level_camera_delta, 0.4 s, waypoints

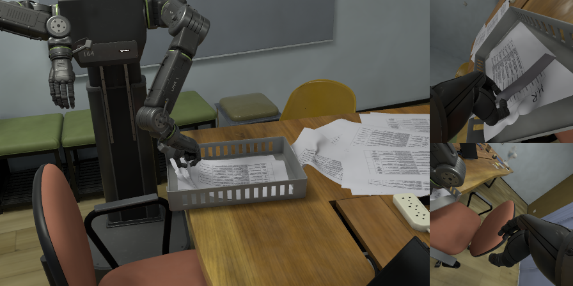R -424 515 1343, 0 100 0, 16 0 -99, 39, tips 13 13 104, 18 65 105, 3 65 105, -10 66 102, -23 68 92. L -111 725 1317, -9 98 15, -94 -3 -34, 0, tips 15 -31 91, 16 -44 92, 6 -36 61, -8 -34 54, -18 -33 49. Camera 1536, -2 44 90, 100 5 0

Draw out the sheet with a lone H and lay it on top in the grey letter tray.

R500500500500500500501t500500500r500500500 L492521495499500498500t500499499i500501499m500500500r500500499l500500500
